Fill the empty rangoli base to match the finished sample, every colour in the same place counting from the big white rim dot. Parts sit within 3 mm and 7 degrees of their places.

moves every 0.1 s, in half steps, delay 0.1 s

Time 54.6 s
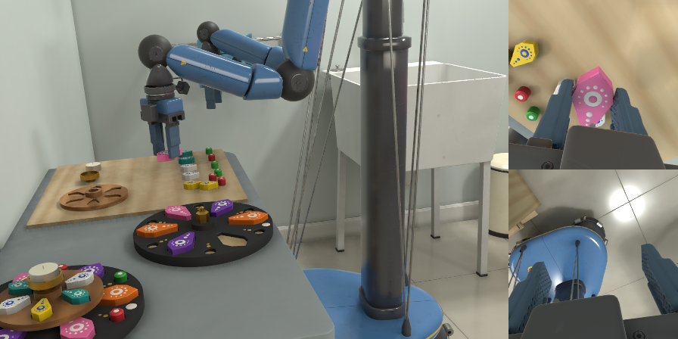C517 R461581709500600500514500599094e534546685 L446581554500600500417500556040e520544574

L548500388500452500500
L548500388498452501500
L548500388497452499500
L548500388499454498500
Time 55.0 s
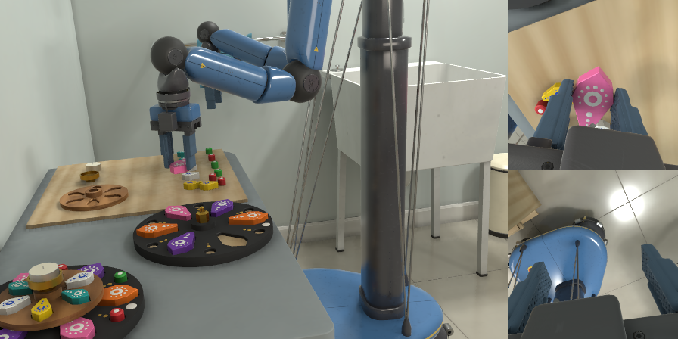C517 R461581709500600500514500599094e534546685 L456581529499600501403499523040e522544569

L548500388499454498500
L546500389497452499500
L546500389497452499500
L548500388497452499500
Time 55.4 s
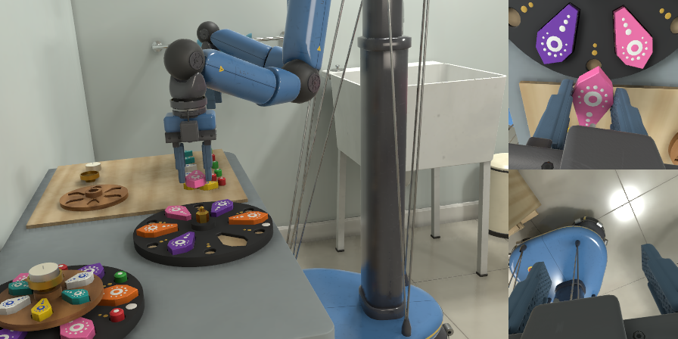C517 R461581709500600500514500599094e534546685 L467581505500600501401500488040e520543561

L548500388499452498500
L546500389499454498500
L544498392497456499500
L542498402498460501500
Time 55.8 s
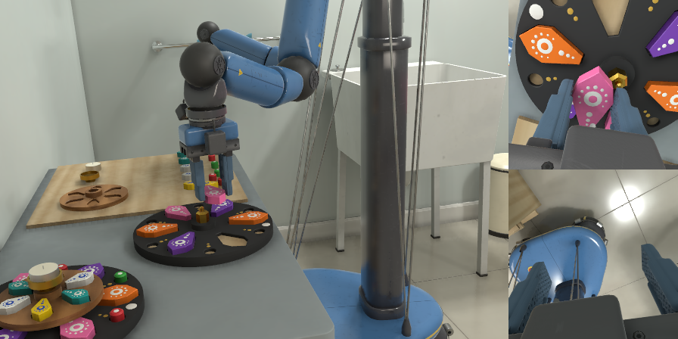C517 R461581709500600500514500599094e534546685 L477581482500600501411501454040e517539548

L535498421498466501500
L526498439497474499500
L516498459499482498500
L508498476500490500500
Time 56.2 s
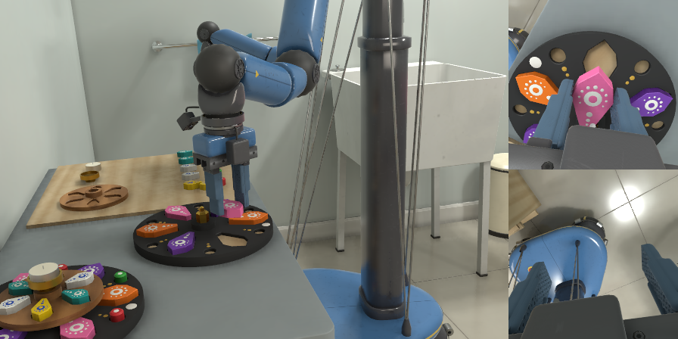C517 R461581709500600500514500599094e534546685 L483581468500600500423501437040e517535539

L504500489
hold
hold
hold
L499516498
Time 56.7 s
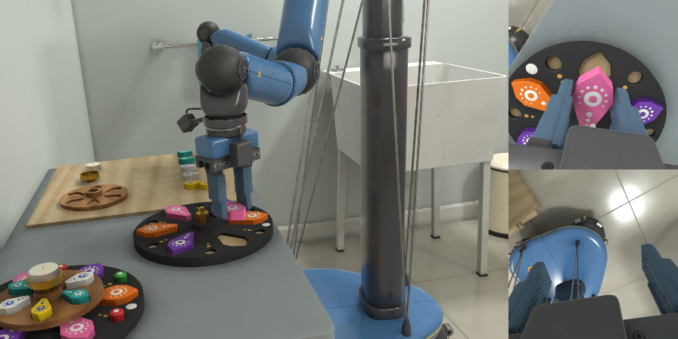C517 R461581709500600500514500599094e534546685 L484581466500600500424500436040e517534538

L498532496
L499538498
L500536500
L500530500
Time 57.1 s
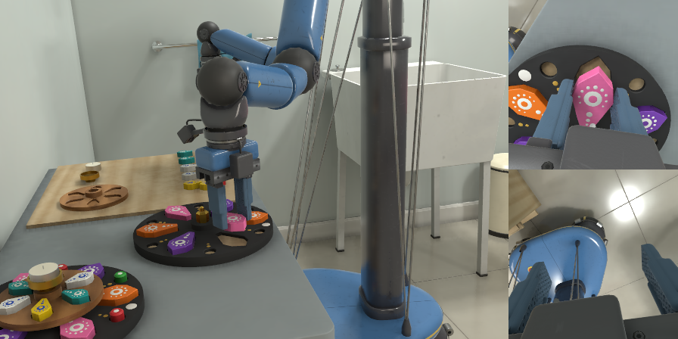C517 R461581709500600500514500599094e534546685 L484588466500600501424501436040e517535538

L500522500
L500518500
L501514502
L500508500
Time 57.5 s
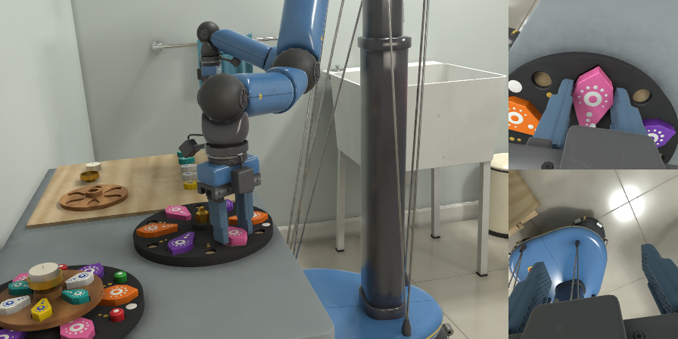C517 R461581709500600500514500599094e534546685 L484593466500600500424500436040e517535538

hold
hold
L500500500500500500510
hold
hold
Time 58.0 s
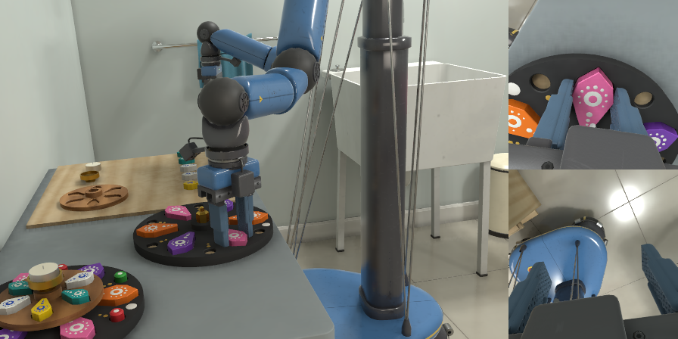C517 R461581709500600500514500599094e534546685 L484593466500600501424501436040e517535538

hold
L500500500
hold
L500490500
L500474500
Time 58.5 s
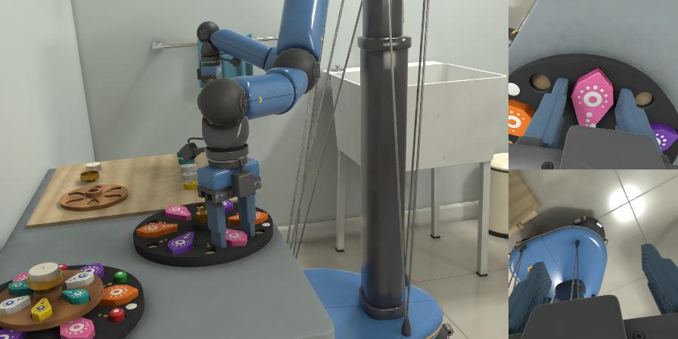C517 R461581709500600500514500599094e534546685 L484593466500600500424500436050e517535538

L499458507500502500500
L498450523500506500500
L496458546500514500500
L492480571500522500500
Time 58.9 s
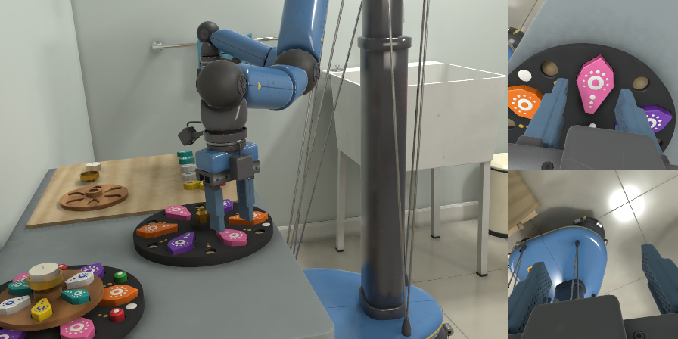C517 R461581709500600500514500599094e534546685 L483584469500600500421500438050e518537542

L489496592500530500500
L486500609500536500500
L485500616502538499500
L486502618502538499500
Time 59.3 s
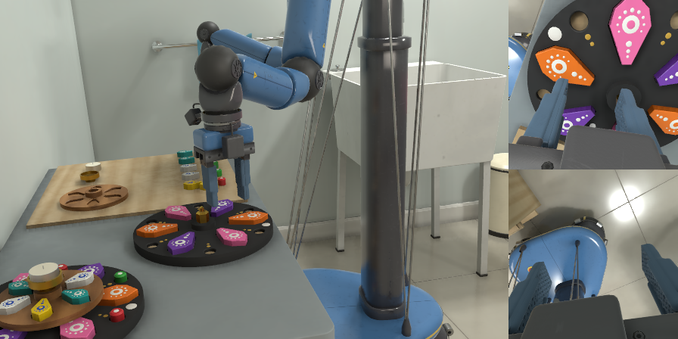C517 R461581709500600500514500599094e534546685 L480583490500600499409500459050e523543559

L486502618502538499500
L486502618502538499500
L486502618502538499500
L486500618503536501500
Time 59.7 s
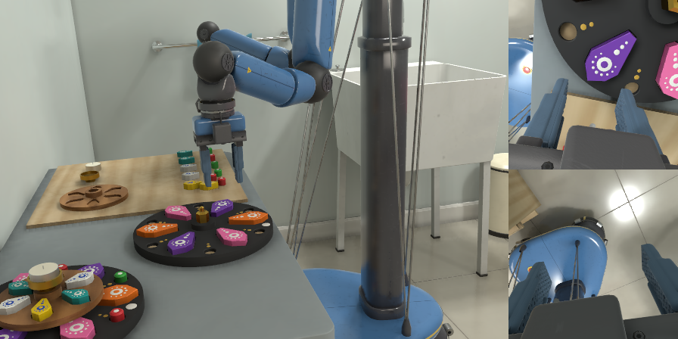C517 R461581709500600500514500599094e534546685 L477583516501600499401500486050e531545574

L487500620501538502500
L487502620500538500500
L487504615502536499500
L485506607503534501500
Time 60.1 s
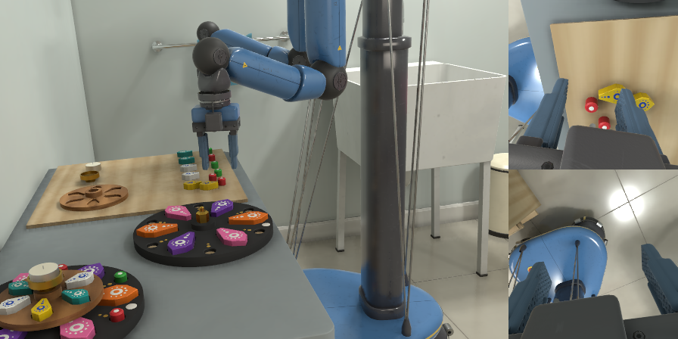C517 R461581709500600500514500599094e534546685 L474583542500600499401501514050e542545581

L486512591503530501500
L489524574503524501500
L493528554502516499500
L496522533502510499500
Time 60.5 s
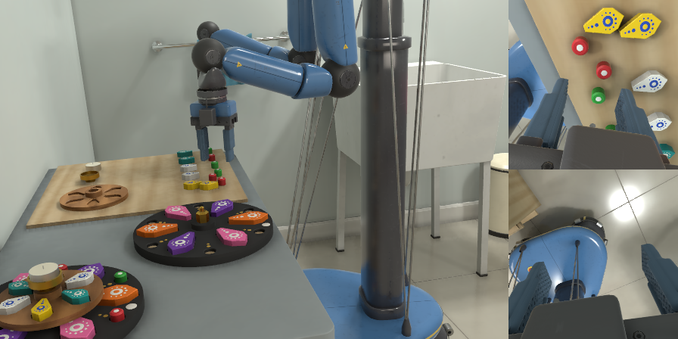C517 R461581709500600500514500599094e534546685 L472586560500600499406501534050e547545581

L497514517503506501500
L499508507
hold
L500500500500500500500
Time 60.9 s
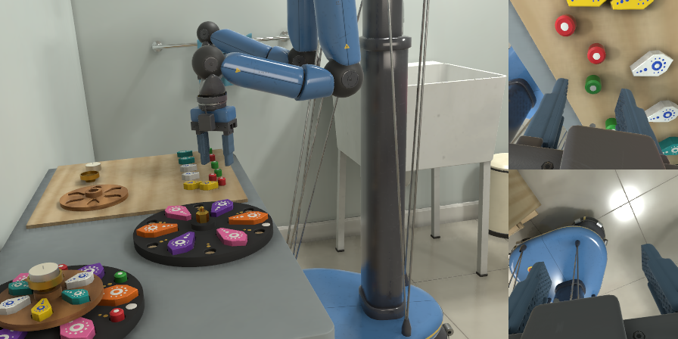C517 R461581709500600500514500599094e534546685 L471589564500600500407500538050e548545581

hold
L500500500500500500479
hold
hold
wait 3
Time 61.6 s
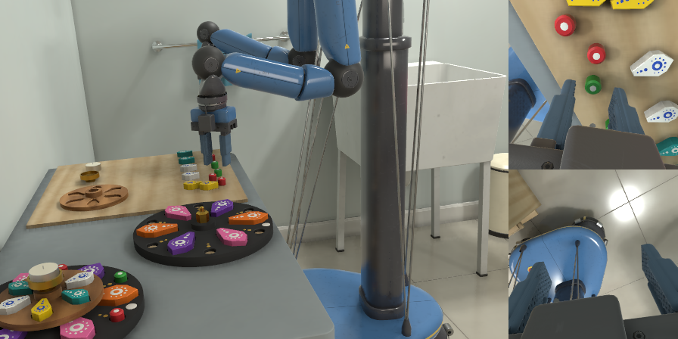C517 R461581709500600500514500599094e534546685 L471589564500600500407500538029e548545580

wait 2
L500506500
L500520500
L500526500
L500522500
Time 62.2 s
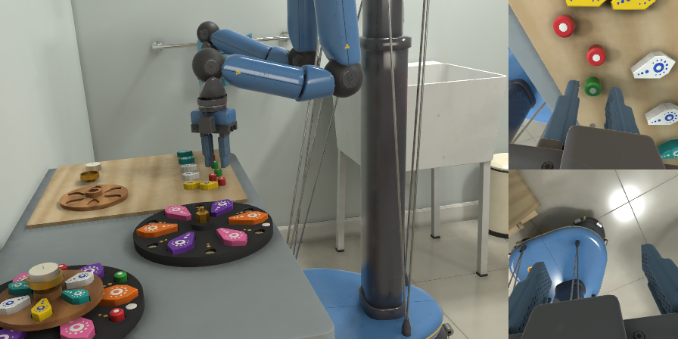C517 R461581709500600500514500599094e534546685 L471592564500600500407500538029e548545581

L500512500
hold
L500500500
hold
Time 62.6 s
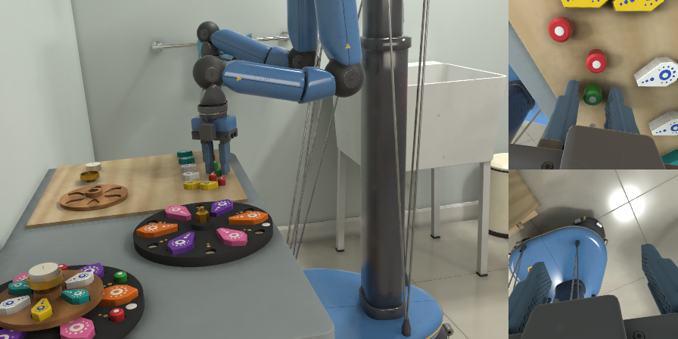C517 R461581709500600500514500599094e534546685 L471594564500600500407500538029e549545581

hold
L500500500500500500480
hold
hold
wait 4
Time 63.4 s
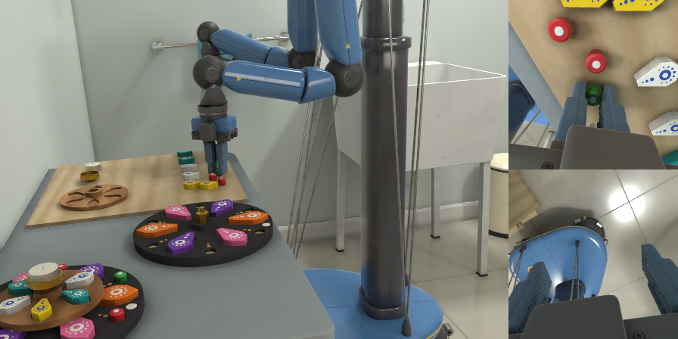C517 R461581709500600500514500599094e534546685 L471594564500600500407500538016e549545581

hold
L500488500
L500470500
L501456493
L506450480
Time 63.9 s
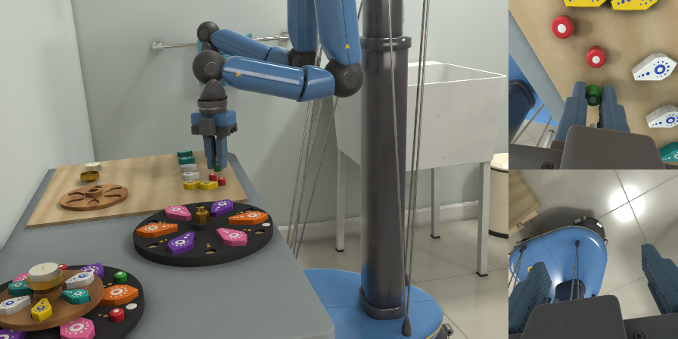C517 R461581709500600500514500599094e534546685 L471589563500600500407500538016e548545581

L512454461500502500500
L520468439500504500500
L524482420499504498500
L527494405499504498500
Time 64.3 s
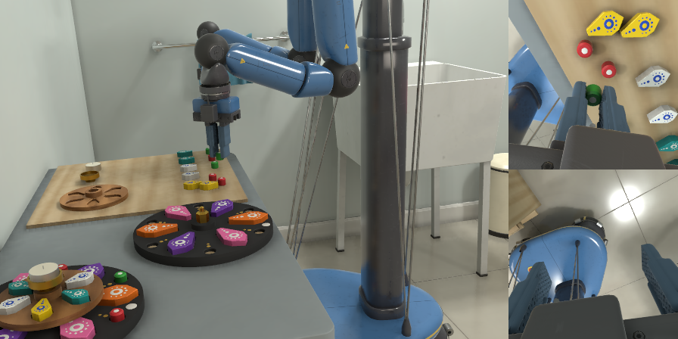C517 R461581709500600500514500599094e534546685 L475581551500600501408499540016e545545582

L530500397497506499500
L530500397497506499500
L530500397497506499500
L531500394
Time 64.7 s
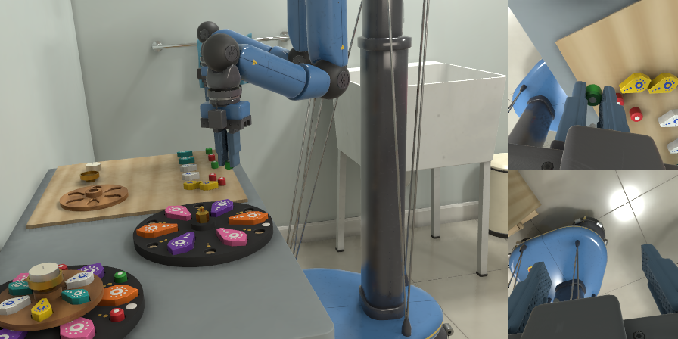C517 R461581709500600500514500599094e534546685 L482581528500600501410499544016e538546580

L531500398499504498500
L527500405499506498500
L525500417
L519500433498504501500
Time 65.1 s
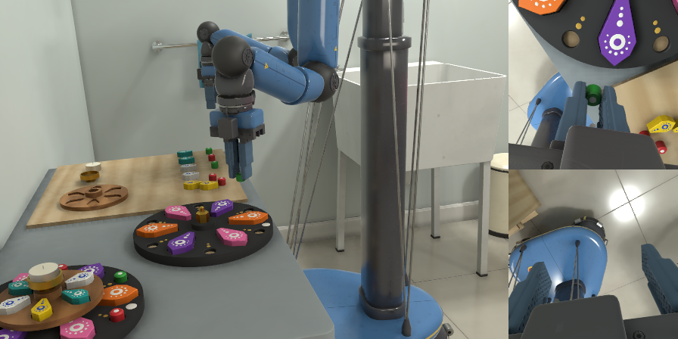C517 R461581709500600500514500599094e534546685 L488581508500600501412500547016e531545571

L513500454
L508500472
L506500484
hold
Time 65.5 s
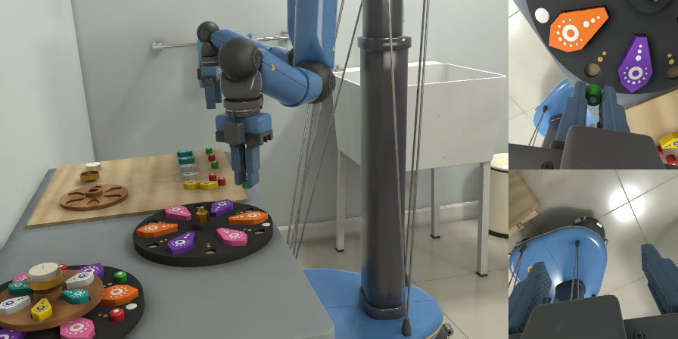C517 R461581709500600500514500599094e534546685 L490581501500600500412500548016e529545567

L499500498
hold
hold
L498516501
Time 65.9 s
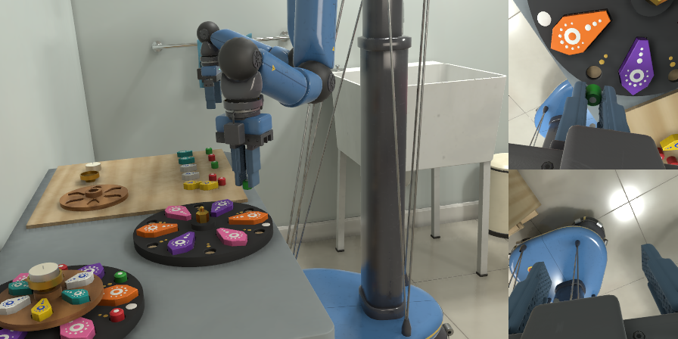C517 R461581709500600500514500599094e534546685 L490581500500600500412500548016e529545566

L497532499
L497536499
L498534501
L501530502
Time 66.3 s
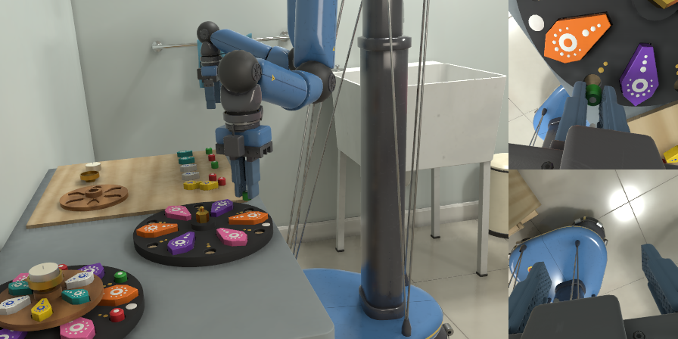C517 R461581709500600500514500599094e534546685 L489588500500600500412500548016e529545568

L500522500
L500518500
L500514500
L500508500
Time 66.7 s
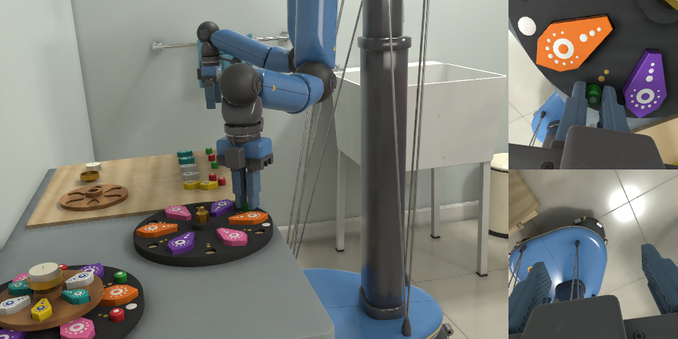C517 R461581709500600500514500599094e534546685 L489593500500600500412500548016e530545568

hold
hold
hold
L500500500500500500513
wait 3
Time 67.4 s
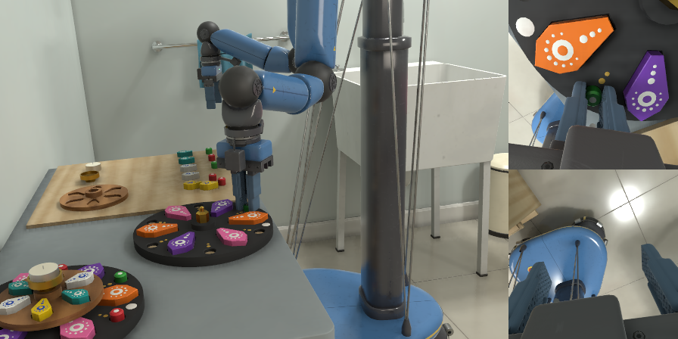C517 R461581709500600500514500599094e534546685 L489593500500600500412500548017e530545568

hold
hold
L500490500
L500472500
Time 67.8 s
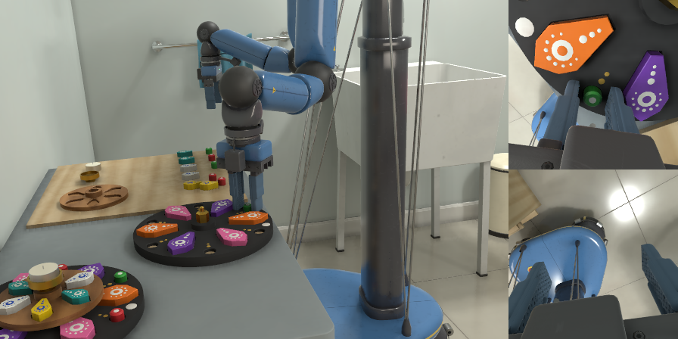C517 R461581709500600500514500599094e534546685 L489593500500600500412500548029e530545568

L497458508500502500500
L493450521500506500500
L485460543500510500500
L478480564500514500500
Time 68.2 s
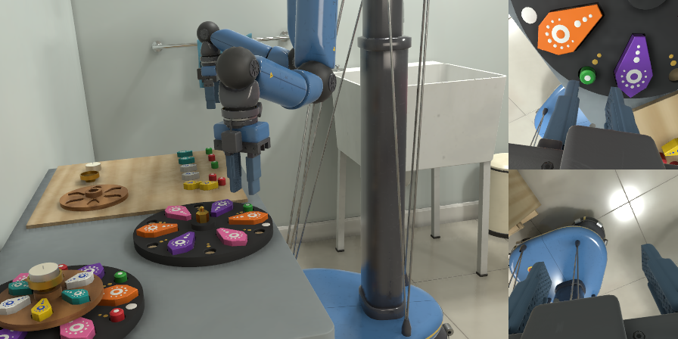C517 R461581709500600500514500599094e534546685 L487583505500600500414500551029e530545570

L470496585502518499500
L462500601502520499500
L458502607500522500500
L459502609500524500500
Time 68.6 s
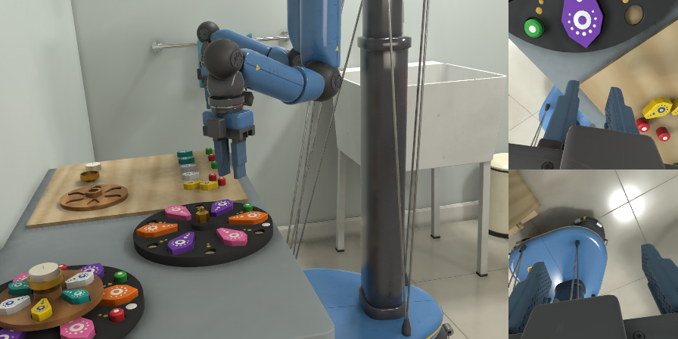C517 R461581709500600500514500599094e534546685 L480583526500600499423501564029e536546578

L461502608503524501500
L464504600503522501500
L468512586503518501500
L473524568501514502500
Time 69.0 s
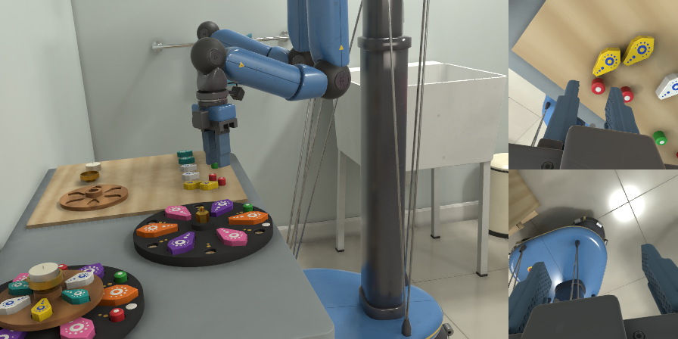C517 R461581709500600500514500599094e534546685 L472584547500600500434501575029e541545581

L481528549501510502500
L489522532502506499500
L494514516502504499500
hold
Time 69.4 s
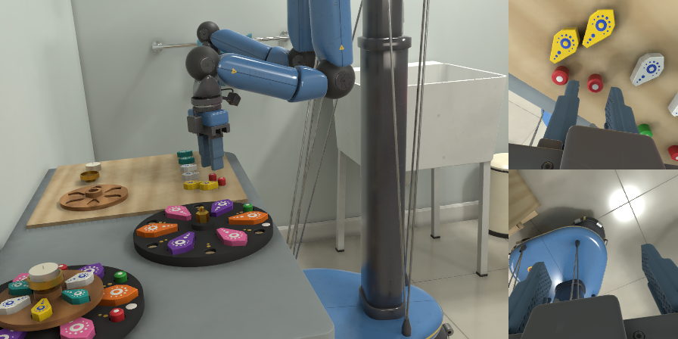C517 R461581709500600500514500599094e534546685 L469589555501600500439501579029e543545580

hold
L500500500
hold
L500508500
L499522498
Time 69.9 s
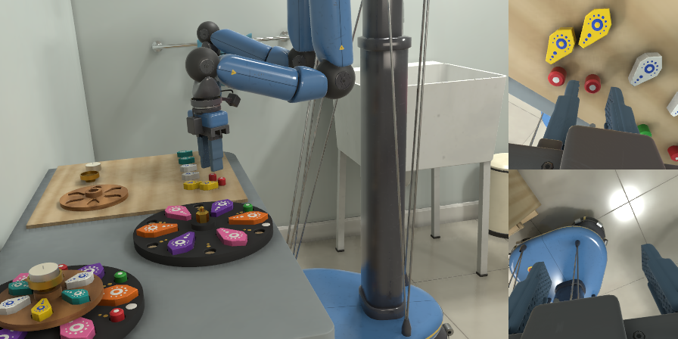C517 R461581709500600500514500599094e534546685 L469589555500600500439500579029e543545580

L499526498
L499522498
L500514500
hold
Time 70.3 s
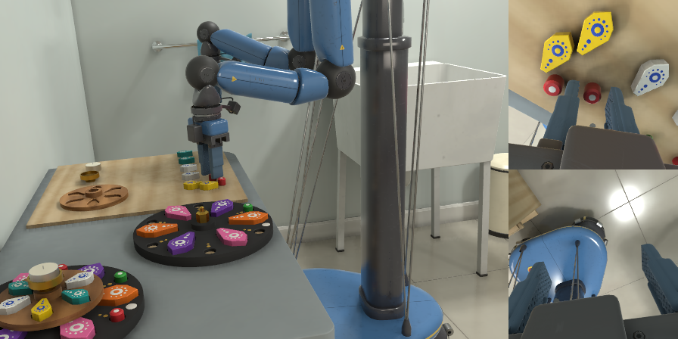C517 R461581709500600500514500599094e534546685 L469594555501600500439500579029e543545580

hold
hold
L500500500500500500480
hold
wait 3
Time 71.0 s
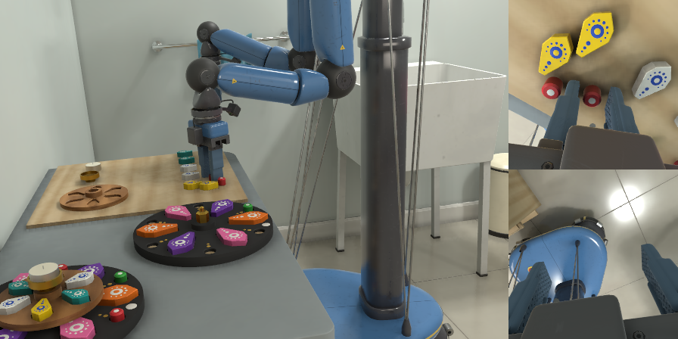C517 R461581709500600500514500599094e534546685 L469594555500600500439500579017e543545580

hold
L500488500
L500470500
L500456491
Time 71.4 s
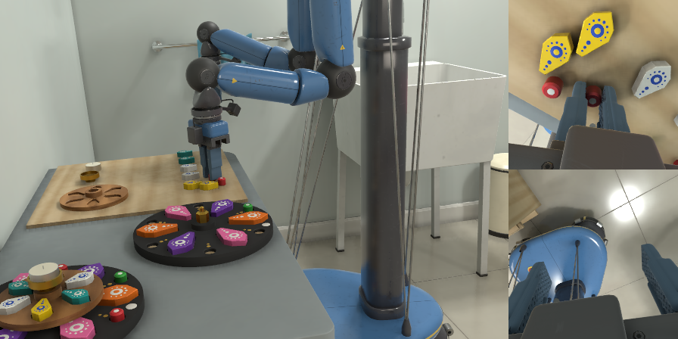C517 R461581709500600500514500599094e534546685 L469593555500600500439500579016e543545580

L499448476
L496454455
L494468432500502500500
L492482409
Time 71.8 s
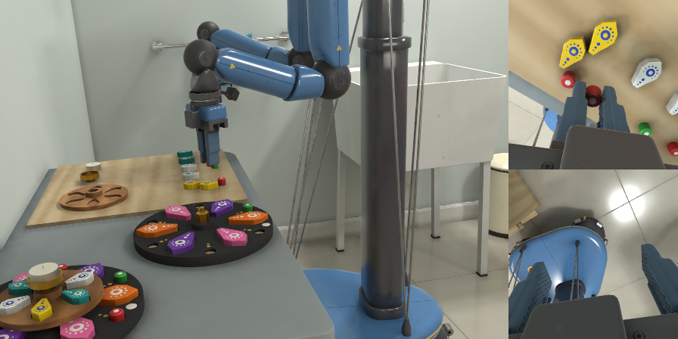C517 R461581709500600500514500599094e534546685 L468583548500600500439500579016e537546579

L490492392499502498500
L488498388497504499500
L491500393
L492500409498502501500
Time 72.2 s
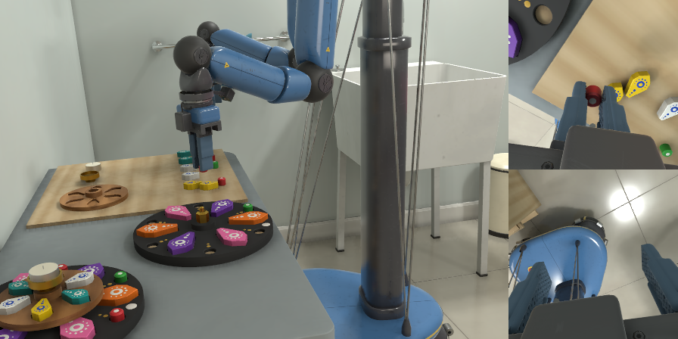C517 R461581709500600500514500599094e534546685 L466581525500600501441500581016e525545570

L493500426
L495500447
L498500468
L498500483500502500500
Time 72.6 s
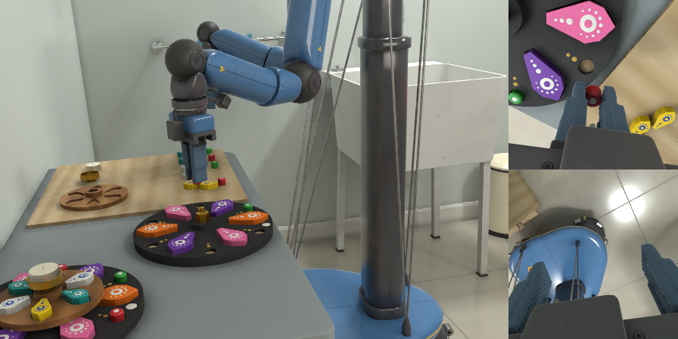C517 R461581709500600500514500599094e534546685 L465581510500600500441500581016e520543563

hold
hold
hold
hold
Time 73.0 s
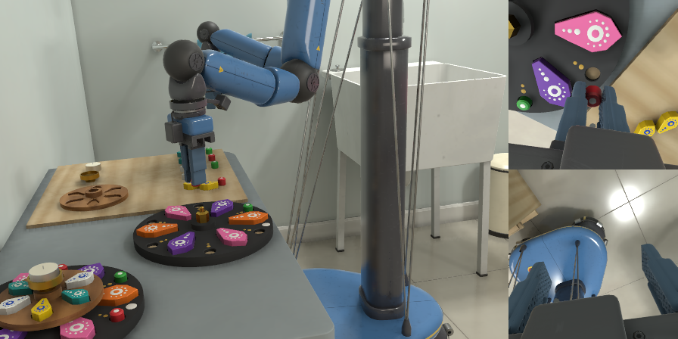C517 R461581709500600500514500599094e534546685 L464581509500600500442500582016e520543563

L500514500
L501530502
L501538502
L500536500
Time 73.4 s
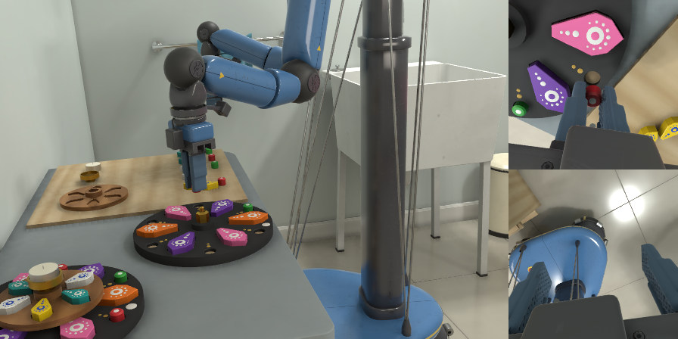C517 R461581709500600500514500599094e534546685 L464587509500600501442500582016e521543563

L500530500
L502522499
L502518499
L500514500
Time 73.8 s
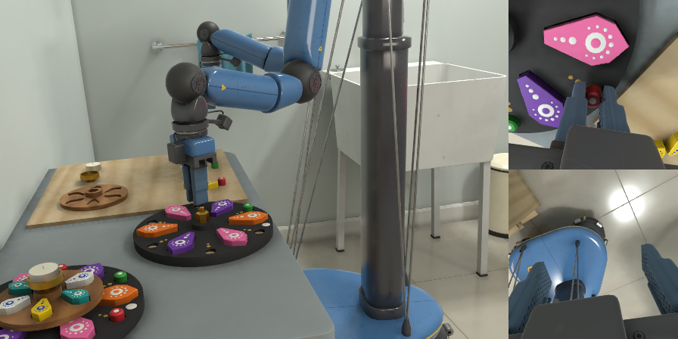C517 R461581709500600500514500599094e534546685 L465592509500600501442500582016e521543564

L500508500
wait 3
L500498500500500500513
hold
hold
